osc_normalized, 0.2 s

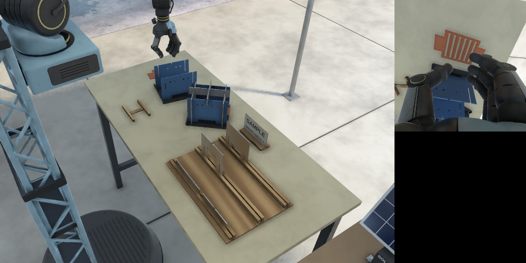R 688 445 985, 2 0 -100, 100 1 2, 34, tips 0 -30 175, 30 28 178, 0 28 178, -30 28 178. Camera -105 -1020 1940, 41 61 -67, 83 -56 0

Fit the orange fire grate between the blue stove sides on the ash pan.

[0.017, 0.068, -0.290, 0.001, 0.031, -0.273, 0.55, 0.000, 0.000, 0.000, 0.000, 0.000, 0.000, 0.000, 0.000, 0.000, 0.000, 0.000, 0.000]
